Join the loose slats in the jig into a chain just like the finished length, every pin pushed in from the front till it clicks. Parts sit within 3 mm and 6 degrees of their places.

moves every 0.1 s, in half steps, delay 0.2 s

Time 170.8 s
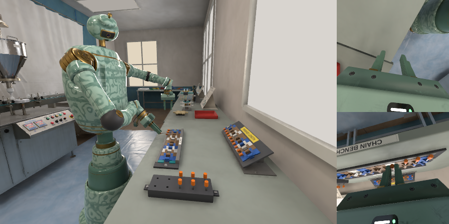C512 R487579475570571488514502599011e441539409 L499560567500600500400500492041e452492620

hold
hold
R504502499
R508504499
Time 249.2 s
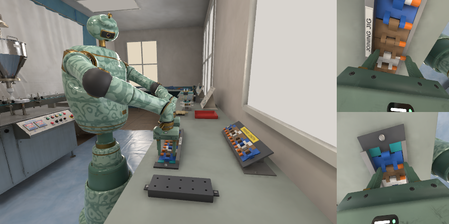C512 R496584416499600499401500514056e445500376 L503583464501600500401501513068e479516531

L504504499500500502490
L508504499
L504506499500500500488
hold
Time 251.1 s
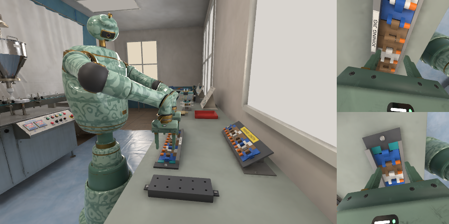C512 R494574416500600499401500514063e444496373 L503574464501600500401501513063e481512533

R492476501 L492476501
hold
R498502500
hold
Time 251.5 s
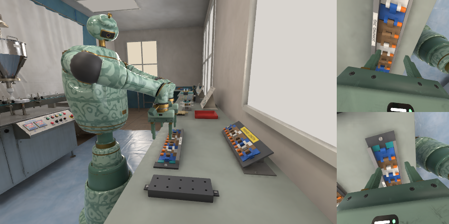C512 R491565417500600499401500514063e441489370 L500564465501600500401501513063e484507535

hold
R500502500
hold
hold
hold
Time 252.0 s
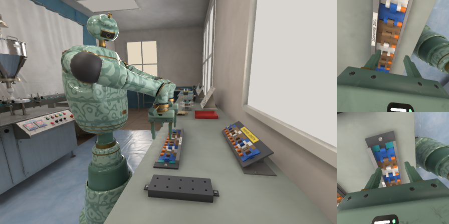C512 R491565417499600499401499514063e441489370 L500564465501600500401501513063e484507535

hold
hold
hold
hold
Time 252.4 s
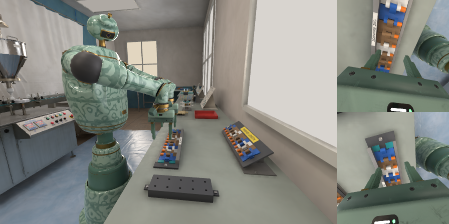C512 R491565417499600499401499514063e441489370 L500564465501600500401501513063e484507535

hold
hold
hold
hold
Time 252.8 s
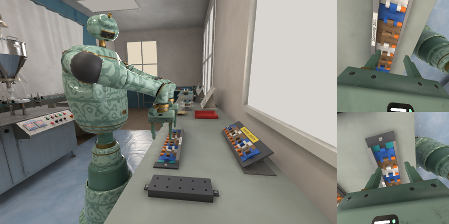C512 R491565417499600499401499514063e441489370 L500564465501600500401501513063e484507535

done
